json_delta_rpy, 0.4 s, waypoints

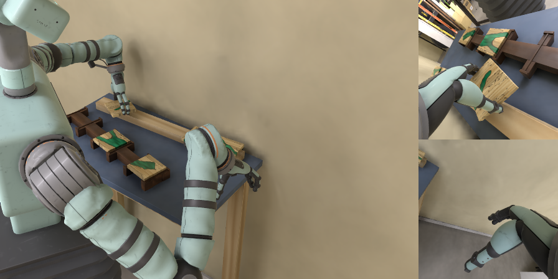R 423 -197 254, 0 0 -100, 100 0 0, 81, tips 13 -10 103, 18 89 104, 3 90 105. L 363 572 74, -1 17 -99, -5 98 17, 81, tips 12 -17 107, 18 -114 87, 3 -114 89. Base. Camera -72 -993 1081, 38 72 -59, 90 -44 4

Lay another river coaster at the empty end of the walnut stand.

{"right": {"position": {"x": -0.2, "y": -0.4, "z": 0.0}, "rotation": {"roll": 0.1, "pitch": 0.0, "yaw": 0.0}}, "left": {"position": {"x": -39.4, "y": 12.8, "z": 0.4}, "rotation": {"roll": 0.0, "pitch": 0.2, "yaw": -27.7}, "grip": 0.88, "thumb": {"thumb_x": 0.7, "thumb_y": -10.8, "thumb_z": -0.6}, "index": {"index_x": -0.1, "index_y": 3.1, "index_z": 2.4}, "middle": {"middle_x": 0.0, "middle_y": 2.5, "middle_z": 0.8}}, "base": {"forward": 0.1, "left": -0.2, "turn_left": 0.0}}
